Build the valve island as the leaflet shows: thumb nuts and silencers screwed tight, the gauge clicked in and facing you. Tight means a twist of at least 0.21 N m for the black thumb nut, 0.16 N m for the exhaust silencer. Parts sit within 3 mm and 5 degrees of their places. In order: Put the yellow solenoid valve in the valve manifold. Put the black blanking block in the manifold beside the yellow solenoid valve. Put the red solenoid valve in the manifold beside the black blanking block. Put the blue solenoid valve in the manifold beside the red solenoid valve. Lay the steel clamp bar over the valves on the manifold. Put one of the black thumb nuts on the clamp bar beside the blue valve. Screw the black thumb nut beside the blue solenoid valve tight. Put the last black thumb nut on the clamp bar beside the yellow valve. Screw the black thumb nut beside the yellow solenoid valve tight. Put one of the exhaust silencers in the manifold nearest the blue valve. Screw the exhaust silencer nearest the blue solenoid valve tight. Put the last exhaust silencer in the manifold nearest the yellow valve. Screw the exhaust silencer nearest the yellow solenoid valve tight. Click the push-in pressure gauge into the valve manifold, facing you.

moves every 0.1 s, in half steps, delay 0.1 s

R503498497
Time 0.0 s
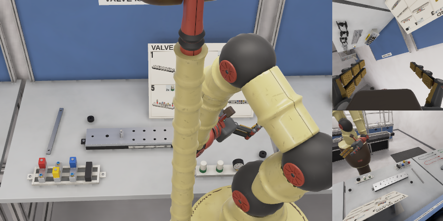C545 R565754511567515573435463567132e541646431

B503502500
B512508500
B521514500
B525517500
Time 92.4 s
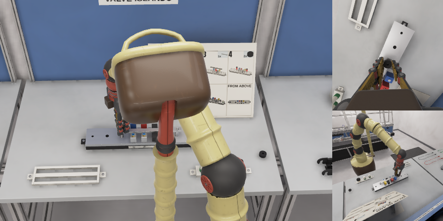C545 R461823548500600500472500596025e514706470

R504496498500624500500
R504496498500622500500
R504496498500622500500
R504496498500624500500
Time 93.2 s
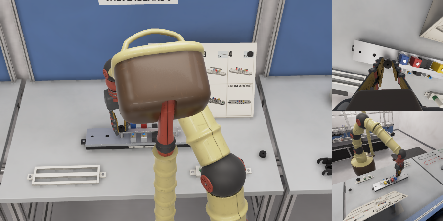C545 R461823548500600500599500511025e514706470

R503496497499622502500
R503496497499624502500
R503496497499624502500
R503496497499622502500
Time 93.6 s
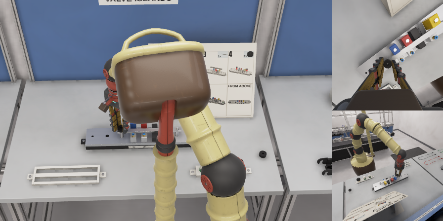C545 R461823548500600500572500430025e514706470

R503496497500622500500
R503496497500622500500
R503496497500616500500
R503496497500576500500
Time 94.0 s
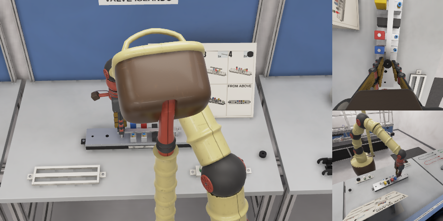C545 R461823548500600500495500400025e514706470

hold
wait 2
R503496497500502500514
R503496497500502500506
hold
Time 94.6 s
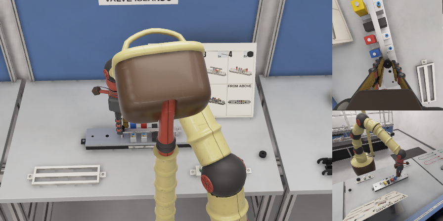C545 R461823548500600500482500402025e514706470

hold
hold
hold
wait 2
R503486500
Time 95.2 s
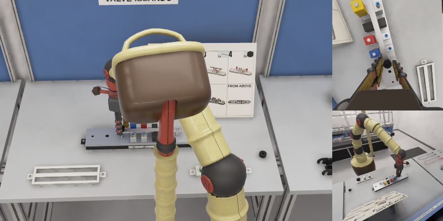C545 R461823548500600500481500402031e514706470

R504474498
R510452498503494503500
R521442497507484501515
R551450496516468500500
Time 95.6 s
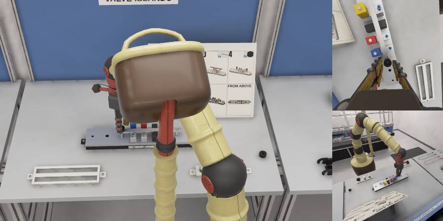C545 R462817548499600501484501401031e517703466

R580474492521454500500
R608496489524446499500
R625506488524444497500
R634510487525444492500
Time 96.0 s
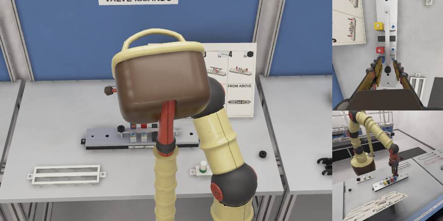C545 R479813546496599516517516403042e530695453

R634510487522444490500
R632512486519444487500
R634512487516446484500e543498452
R634512487513446482500
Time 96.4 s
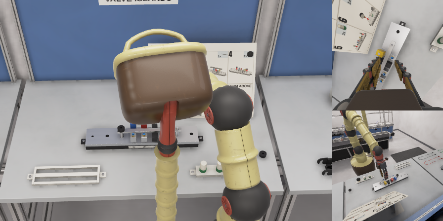C545 R506816543494596528555527421046e542692440

R635512486508446481500
R635510486504446480500
R635512486501446480500
R635512486497446479500
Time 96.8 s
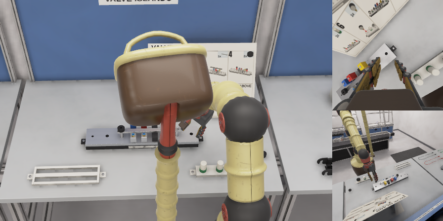C545 R533819541493595531583523450046e547692434

R635512486492446478500
R635512486490446478500
R636514484486446480500
R636514484481444482500
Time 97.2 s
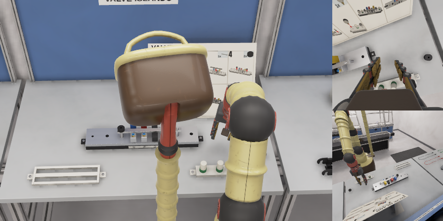C545 R560822538495597524599509486046e552693439

R634512484479444482500
R622512485479444485500
R604512486476448488500
R572514490479458490500
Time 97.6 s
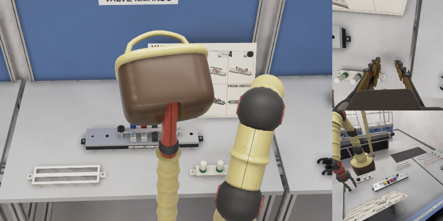C545 R586825534497600509597501525046e560696450

R541514495485472493500
R517510496494486495500
R504504498
hold
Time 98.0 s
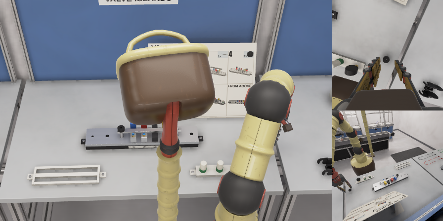C545 R594828533500600500591500542046e562698454

hold
hold
hold
hold
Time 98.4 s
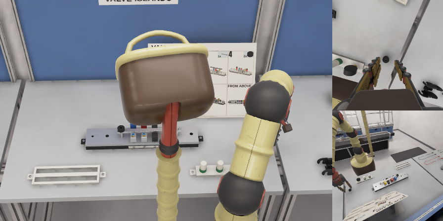C545 R594828534500600500591500542046e562698455

hold
R497498497
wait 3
R498498496
R495502493
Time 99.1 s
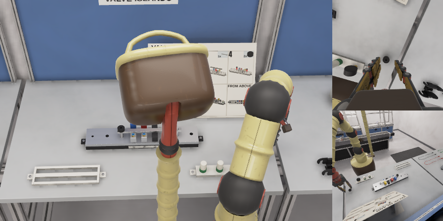C545 R594828533500600500591500542046e562698455

R494508492
R495514493
R495522496
R497528497
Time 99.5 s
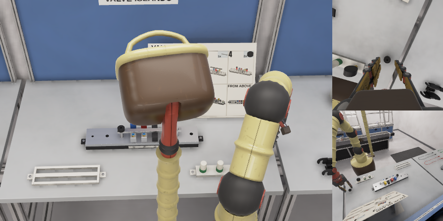C545 R593831532500600500591500542046e562698455

R500526497
R500518497500500500472
R500510497
R498504499
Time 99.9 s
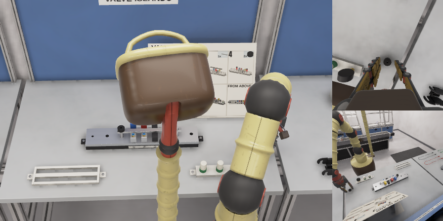C545 R593836532500600500591500542046e563700458

R498500499
hold
hold
hold
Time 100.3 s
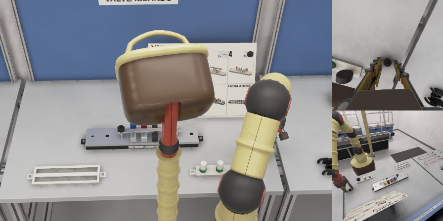C545 R593837532500600500591500542031e563700458

hold
R500490497
R497482497503496500500
R486470501508480499504
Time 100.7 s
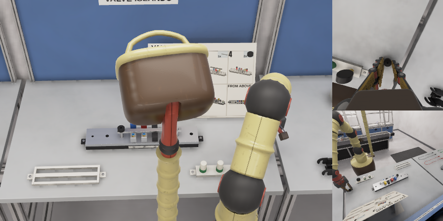C545 R593836532500600500591500542025e563700457

R469464505515456497500
R439466514525426492500
R408470519532404487500
R386472524532394480500
